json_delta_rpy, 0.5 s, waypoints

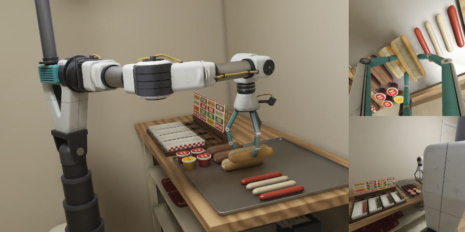R 337 -621 90, 2 3 -100, -100 -1 -2, 63, tips 0 -37 199, 35 20 199, -32 17 199. Base. Camera -625 -1296 504, 67 71 -23, 71 -70 -10

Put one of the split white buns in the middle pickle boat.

{"arm": {"position": {"x": 32.1, "y": 116.3, "z": 11.3}, "grip": 0.28, "thumb": {"thumb_x": 0.0, "thumb_y": -0.3, "thumb_z": 1.3}, "index": {"index_x": -3.8, "index_y": -2.2, "index_z": 0.0}, "middle": {"middle_x": 2.2, "middle_y": 2.0, "middle_z": -0.1}}}
